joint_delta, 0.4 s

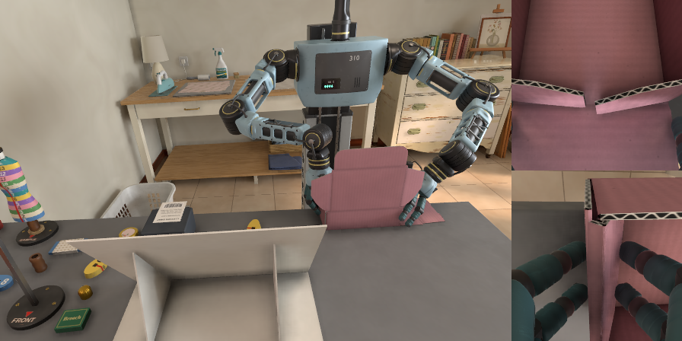R joints 55 39 -71 100 58 -83 -34, 483 -130 791, 14 7 -99, -3 100 6, 20, tips 19 -13 132, 19 24 132, -19 22 131, -19 -14 131. L joints 55 47 -79 88 108 -50 22, 479 88 781, 1 -69 -72, -100 -1 0, 112, tips 19 69 128, 19 -81 123, -19 -75 125, -19 69 128. Torso joints 658. Base. Camera 1236 -294 1332, -88 -3 -47, 0 100 -6

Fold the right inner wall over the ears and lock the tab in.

R500502503499505502496480t500515493i500476491m500477491r500523489 L500496499494499499500499t500489504i502511506m499506503r499496502 B500500500
